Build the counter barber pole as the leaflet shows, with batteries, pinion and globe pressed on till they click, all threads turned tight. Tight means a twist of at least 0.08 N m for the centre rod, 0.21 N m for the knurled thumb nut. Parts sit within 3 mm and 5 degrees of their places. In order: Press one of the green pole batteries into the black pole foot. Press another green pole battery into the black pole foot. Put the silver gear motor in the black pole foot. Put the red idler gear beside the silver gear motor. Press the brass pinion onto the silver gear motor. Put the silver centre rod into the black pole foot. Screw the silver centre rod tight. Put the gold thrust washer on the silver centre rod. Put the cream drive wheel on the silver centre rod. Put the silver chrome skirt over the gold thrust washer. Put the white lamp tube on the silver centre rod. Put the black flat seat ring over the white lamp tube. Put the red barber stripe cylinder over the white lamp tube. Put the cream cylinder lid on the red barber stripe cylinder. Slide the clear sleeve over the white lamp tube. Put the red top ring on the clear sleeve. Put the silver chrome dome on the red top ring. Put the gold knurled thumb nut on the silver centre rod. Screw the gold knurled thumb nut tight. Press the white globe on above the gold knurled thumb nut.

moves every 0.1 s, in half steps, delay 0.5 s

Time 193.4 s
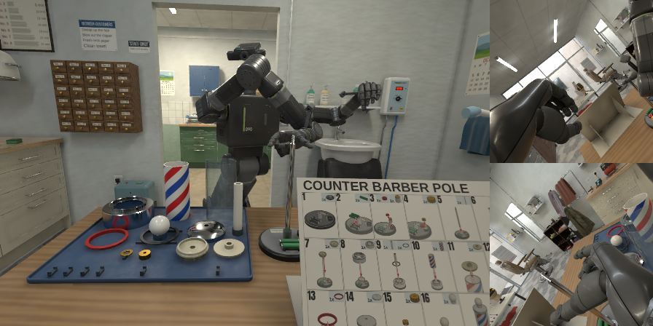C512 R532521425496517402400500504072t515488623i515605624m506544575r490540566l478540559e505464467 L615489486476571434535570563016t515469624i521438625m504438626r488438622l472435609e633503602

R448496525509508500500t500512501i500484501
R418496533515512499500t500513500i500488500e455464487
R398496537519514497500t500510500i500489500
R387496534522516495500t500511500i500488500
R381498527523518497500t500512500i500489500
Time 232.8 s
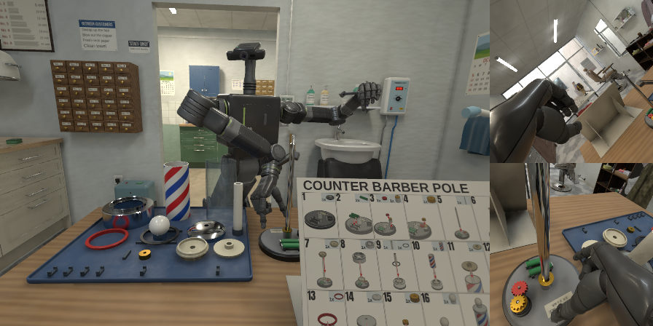C512 R522574419530590468426500433068t515490624i515603625m506543574r490540566l479539560e460494443 L615489486476571434535570563016t515469624i521438625m504438626r488438622l472435609e633502603

R436414477500548500500e486416521
R415438470502550499500e464448514
R396466464502548499500
R390486460503544501500t501499500
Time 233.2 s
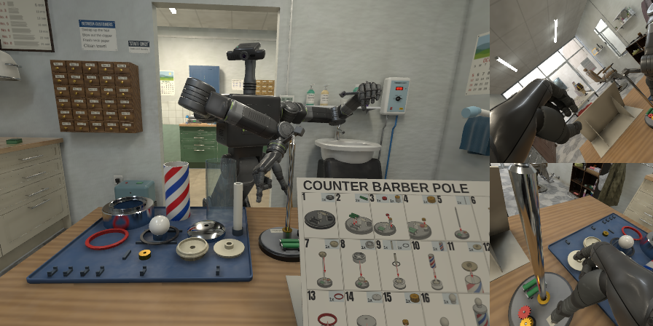C512 R520550418519590461410500457067t515491624i515603625m506543574r490540566l479539560e461483444 L615489486476571434535570563016t515469624i521438625m504438626r488438622l472435609e633502603

R387496459501540502500t500499500
R390498460501540502500
R393504463500540500500
R396516464500542500500
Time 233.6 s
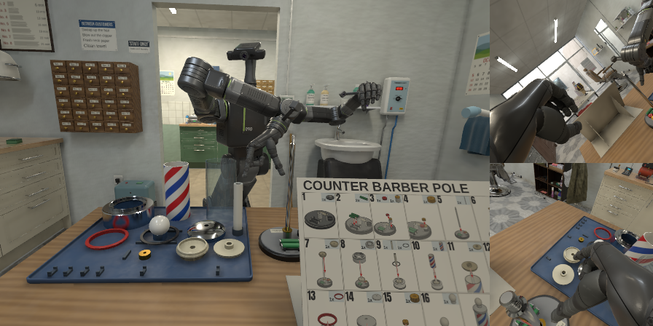C512 R505538413506590458401501487067t515491624i515603625m506543574r490540566l479539560e455472447 L615489486476571434535570563016t515469624i521438625m504438626r488438622l472435609e633502603

R404542466500546500500
R419568470501550502500
R444592479501548502500
R466606486500544500500e529556483
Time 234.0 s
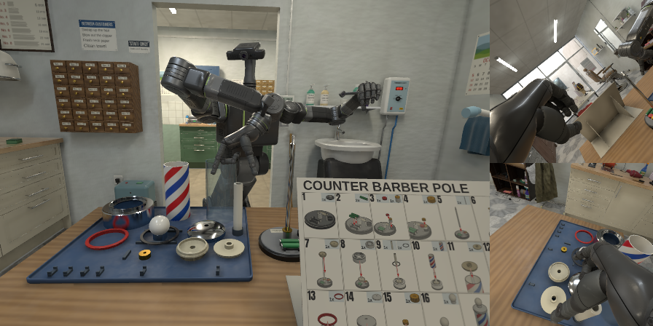C512 R486537407496591458400500510068t515490624i515603625m506543574r490540566l479539560e443474447 L614489486476571434535570563016t515469624i521438625m504438626r488438622l472435609e633502603

R482612491500540500500
R488610495500538500500
R492594497500532500500
R493570499499524498500
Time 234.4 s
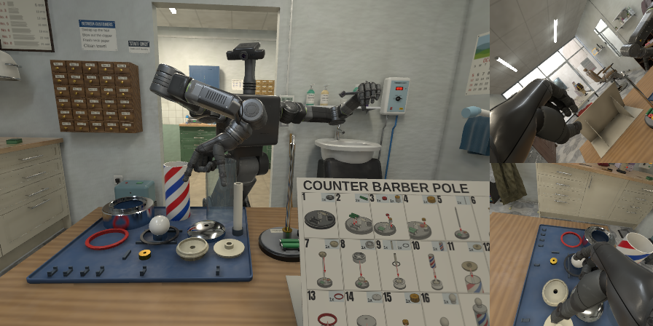C512 R468549400482591463410500543068t515490624i515603625m506543574r490540566l479539560e439482446 L614489486476571434535570563016t515469624i521438625m504438626r488438622l472435609e633502603

R496540500499514498500
hold
hold
hold
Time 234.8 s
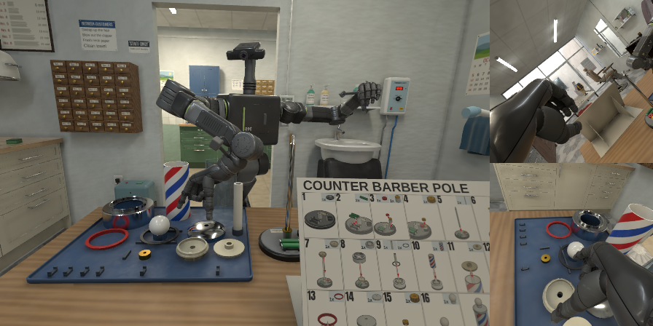C512 R465568399474591468422499563068t515490624i515603625m506543574r490540566l479539560e447494443 L615489486476571434535570563016t515469624i521438625m504438626r488438622l472435609e633502603

hold
hold
hold
hold
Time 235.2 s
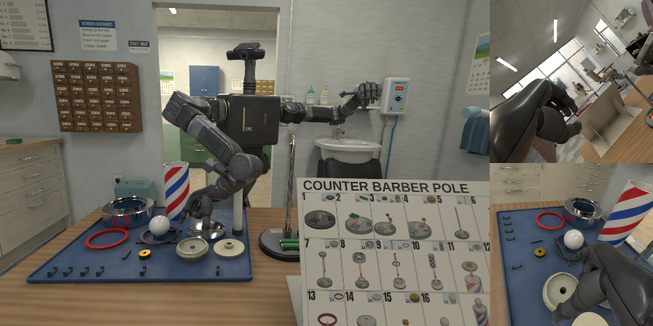C512 R464575399471591470428500569068t515490624i515603625m506543574r490540566l479539560e449498443 L614489486476571434535570563016t515469624i521438625m504438626r488438622l472435609e633502603

R500520500
R500544500502500499500
R500558500
R500554500
R500542500
R498534501
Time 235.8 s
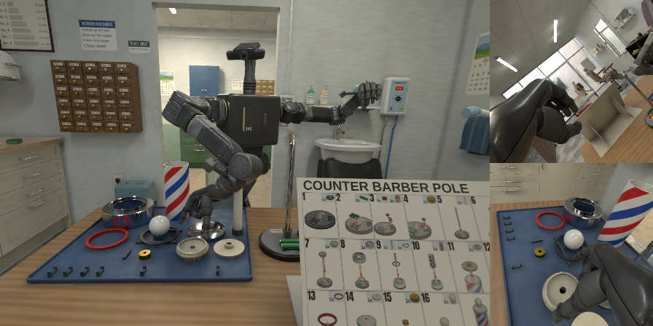C512 R464576399472591470428500569068t515490624i515603625m506543574r490540566l479539560e449498443 L614489486476571434535570563016t515469624i521438625m504438626r488438622l472435609e633502603

R498518501
hold
hold
Rt500503501i500495501
